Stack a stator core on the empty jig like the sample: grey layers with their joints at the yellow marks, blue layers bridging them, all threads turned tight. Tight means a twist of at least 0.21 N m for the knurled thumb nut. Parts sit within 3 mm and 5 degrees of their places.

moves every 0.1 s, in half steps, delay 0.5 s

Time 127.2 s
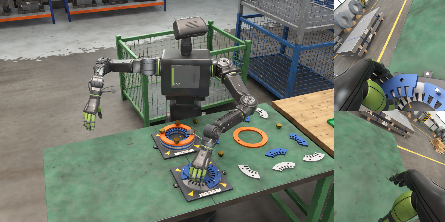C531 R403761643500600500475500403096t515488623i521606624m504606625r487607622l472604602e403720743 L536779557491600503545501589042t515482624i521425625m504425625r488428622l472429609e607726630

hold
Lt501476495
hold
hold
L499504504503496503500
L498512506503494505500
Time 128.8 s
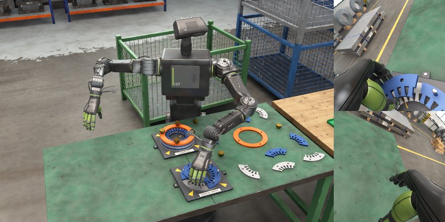C531 R403761643500600500475500403096t515488623i521606624m504606625r487607622l472604602e403720743 L536781558488599505543500590042t515482625i521426625m504425625r488428622l472429609e607728630

L503506503
L503506503
L503506503
L502506501
L502506501
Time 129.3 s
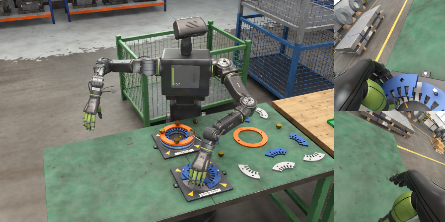C531 R403761643500600500475500403096t515488623i521606624m504606625r487607622l472604602e403720743 L536783557489599506543499590042t515482625i521426625m504425625r488428622l472429609e606728630

L502506501
L503506503
L503506503
L503506503
L502506501
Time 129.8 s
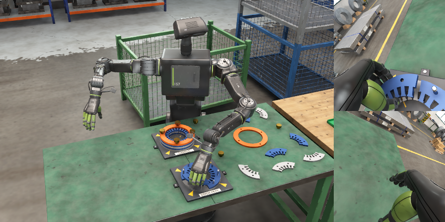C531 R403761643500600500475500403096t515488623i521606624m504606625r487607622l472604602e403720743 L536786557489599506543499590042t515482625i521426625m504425625r488428622l472429609e605730630

L502506501
L500506503
L500506503
L503506503t502476494i500513498
L503506503
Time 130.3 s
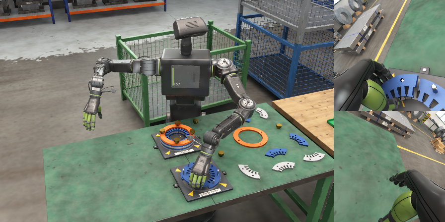C531 R403761643500600500475500403096t515488623i521606624m504606625r487607622l472604602e403720743 L536789557489599506543499590042t515482625i521426625m504425625r488429622l472429609e605731631

L502506501e496498499
L502506501e496498499
L502504501e497502500
Le497502500
hold
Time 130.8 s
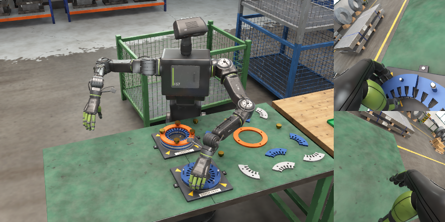C531 R403761643500600500475500403096t515488623i521606624m504606625r487607622l472604602e403720743 L536792558489599506543499590042t516482625i521425626m504425625r488429622l472429609e604733631

hold
hold
L502498501t500488498i499507499m500503499r500502499
L502496501t500501500i500501500m500501500r500501500
Lt500502500i500498500m500498500r500498500l500498500
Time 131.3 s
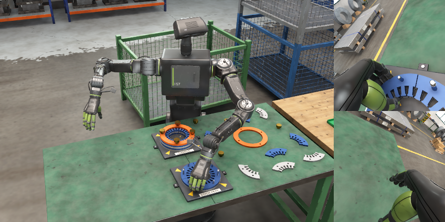C531 R403761643500600500475500403096t515488623i521606624m504606625r487607622l472604602e403720743 L536794558489599506543499590042t516482625i521425626m504425625r488429622l472429609e604733631

Lt500503500i500495500m500495500r500495500l500495500
Lt500507500i500490500m500490500r500488500l500485500
Li500493500m500494500
Lt500503500m500497500
hold
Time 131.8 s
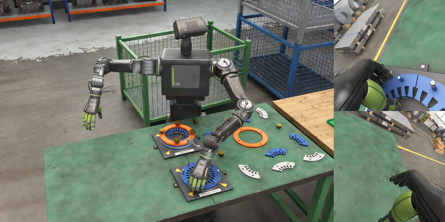C531 R403761643500600500475500403096t515488623i521606624m504606625r487607622l472604602e403720743 L536794557489599506543500590045t516485625i521425626m504425625r488428622l472429609e604733631

Li500501500
hold
L502488504
L500472503
L502456501
L503446503
L504448501
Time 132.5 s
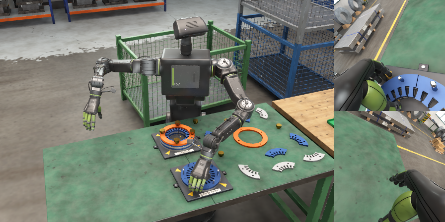C531 R403761643500600500475500403096t515488623i521606624m504606625r487607622l472604602e403720743 L536794557489599506543499590059t515490625i521416626m504417625r488416622l472414609e604733631

L502460501
L502474501
L502488501
hold
hold
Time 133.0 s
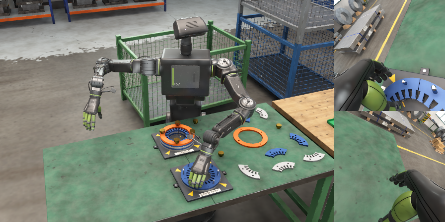C531 R403761643500600500475500403096t515488623i521606624m504606625r487607622l472604602e403720743 L536784558489599506543500590059t515490625i521417626m504417625r488416622l472414609e606728630

Li500499500
Lt500505501i500493501m500496501r500506499l501501500
Lt500513500i501486500m501489501r500527488l503518499
Lt500518499i502482499m502482501r501539469l506540486
Lt500516497m502482499r502533456l506543462
Lt500509498i501492498r502515460l503524455
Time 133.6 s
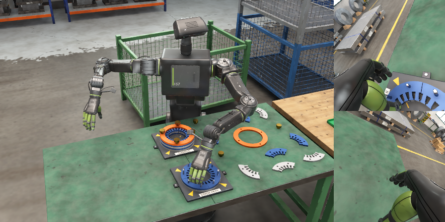C531 R403761643500600500475500403096t515488623i521606624m504606625r487607622l472604602e403720743 L536780557489599506543499590059t515490625i521417626m504417625r488416622l472414609e606727630

Lr501503478l501506471
Ll500499488
Lr500500498l500499497
L512490505i500501500r500500499l500499497
L528478511500496500500
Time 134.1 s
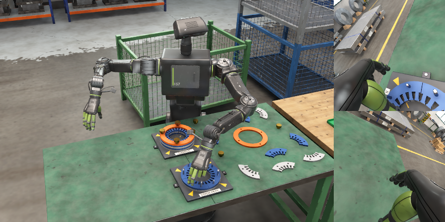C531 R403761643500600500475500403096t515488623i521606624m504606625r487607622l472604602e403720743 L536780557489599506543499590096t515511623i523396625m506395626r490460575l479463573e606727630

L554480520500492500500t500496501i500502500m500503500e552486516
L583494530500490500500t500498501m500502500e574488527
L602504535500488497500t500496501i500503501m500504500
L605508538501488498500t500499500i500501501m500501500
L603506537501488498500t500497501i500503501m500502500
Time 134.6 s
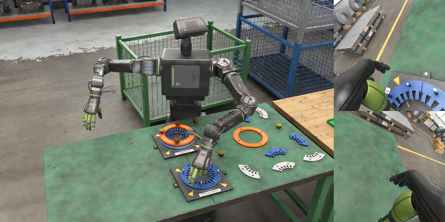C531 R403761643500600500475500403096t515488623i521606624m504606625r487607622l472604602e403720743 L538778558489599506542499591096t515512623i523395624m506394625r490460567l478461560e609726630

L603508537500488497500t500493502i500505501m500504501r500499498l501500499
L603508537501488498500t500497501i500501500m500502500r500500499l501500500
L603508537501486498500t500490502i500503501m500505500r500500498l500500499
L603508537500486497500t500502500i501500500m500501500r500500501l500500501e558486561
L603508537500488497500t500494501i500505501m500504500r500500499l500500499e554482563
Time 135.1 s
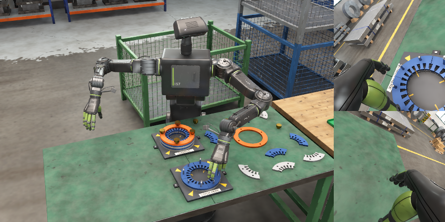C531 R403761643500600500475500403096t515488623i521606624m504606625r487607622l472604602e403720743 L564778567491599504531499595095t515508624i523398625m506398625r490460566l478461560e631725642

L603506537501488498500t500503498i500502499m500501500r500500501l500500501e547482562
L603508537501488498500e543482564
L602508535500488497500t500503498i500501499m500502500
L603510537500486497500t500501500i500499500m500502500
L603506537500486497500t500493501i500504501m500506500r500500499l501500499
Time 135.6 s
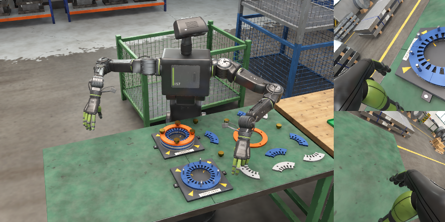C531 R403761643500600500475500403096t515488623i521606624m504606625r487607622l472604602e403720743 L590781576492600503520499598085t515502626i524402626m506402626r490460565l479461559e645723655

L603506537500488497500t500495500i500502500m500501500r500499500l501500500
L602506535500488497500t500490500i500505500m500503500r500499498l500500498
L602508535500486500500t499502500i500498500r500500501l500500501
L603508537500486500500t500495500i500502500m500507499r500500499l500500499
L603508537500488497500t500501499m501501500r500500501l500500501
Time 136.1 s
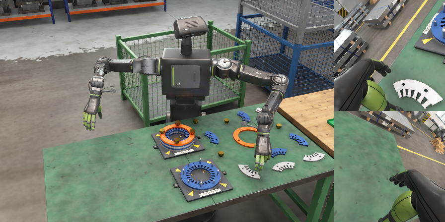C531 R403761643500600500475500403096t515488623i521606624m504606625r487607622l472604602e403720743 L621783587495600502507499600080t515501625i523405626m506407625r490460566l479461560e658717676

L602508535500488497500t500499499i500502499m501501500
L602508535500486497500t500502499i500499499
L600508537500486497500t500494500i500502500m500505500r500500499l500500499
L600506537500488497500t500498500i500504500m500502500r500501500l501500500
L603506537500488497500t500493500i500505500m500503500r500500499
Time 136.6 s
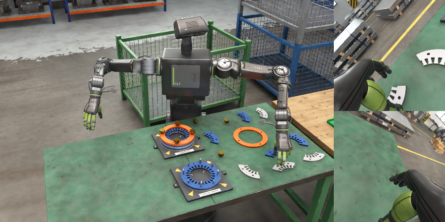C531 R403761643500600500475500403096t515488623i521606624m504606625r487607622l472604602e403720743 L650786597496600501495499600068t515494625i523409626m506412625r490460565l479461559e663711690

L602508535498486499500t499500500m500501500r500500501l500500501
L600508534498486496500t500496500i500502500m500503500
L597506534498488496500t500501500i500502500m500501500
L579508528500490497500t500497500i500502500m500501500
L552516519501494498500t500501500
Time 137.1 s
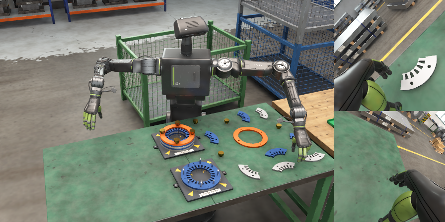C531 R403761643500600499475499403096t515488623i521606624m504606625r487607622l472604602e403720743 L678788606498600500482500598062t515491624i523413625m507414625r490460565l479461559e664708697

L526514509500496500500
L510506504t500501500
hold
hold
hold
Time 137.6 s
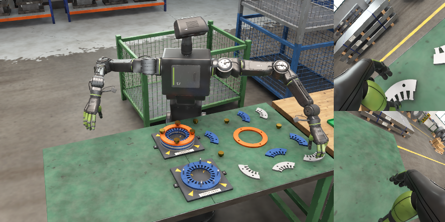C531 R404761643500600499475499403096t515488623i521606624m504606625r487607622l472604602e403720743 L701791614500600499472501596057t515489624i523416625m507416625r490460566l478461560e663709696

hold
L496498499
hold
L497498497
hold
hold
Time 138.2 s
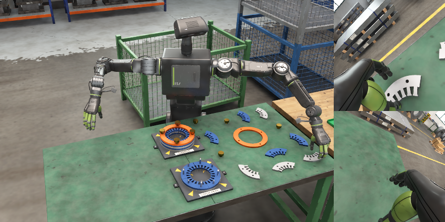C531 R403761643500600499475499403096t515488623i521606624m504606625r487607622l472604602e403720743 L703792615499600498471501596058t515490624i523416625m507416625r490460566l478461560e663709695

hold
L497514500499494502500
L496530499500490503500
L497534500
L500528500500498500500
L500518500
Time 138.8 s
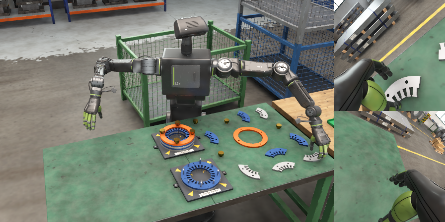C531 R404761643500600499475499403096t515488623i521606624m504606625r487607622l472604602e403720743 L702792614499600498471501596058t515490624i523416625m507416625r490460566l478461560e663709695

L497510500
hold
hold
L498506499500500500500
Lt500488500i500512500m500512500
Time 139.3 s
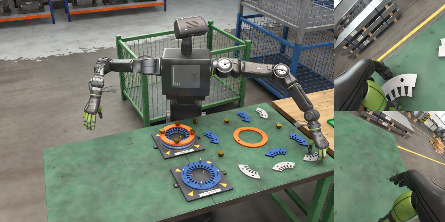C531 R404761643500600500475500403096t515488623i521606624m504606625r487607622l472604602e403720743 L702799614498600498467501594058t515490624i523416625m507417625r490460566l478461560e663712692

hold
Li500512500m500512500
Lt500497500i501500500m500501500
Lt501491499i500502499m500503498r500500499l501500499
Lt501482497i499506498m499507497r500500497l501500497
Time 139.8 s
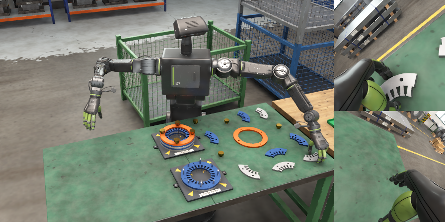C531 R403761643500600499475499403096t515488623i521606624m504606625r487607622l472604602e403720743 L702799614498600498466501594058t515490624i523417625m507417625r490460566l478461560e663713692

Lt502475495i499510498m499510497
Lr500500497l501500497
L497498497t502476495i499512498m500512497r500500497
L497486497t501476495r500500497l500500498
L485472493r500500497l500500498
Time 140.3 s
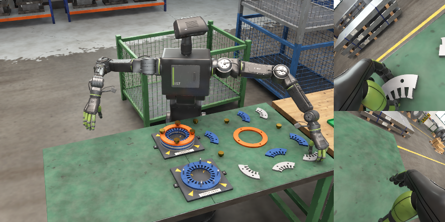C531 R403761643500600499475499403096t515488623i521606624m504606625r487607622l472604602e403720743 L702799614498600498466501594044t515485624i524426625m507426625r490460566l479461559e663713692

L462460486r500500497l500500498
L433460476
L413468467t502476495r500499498l500499498
L401478462
L399482460
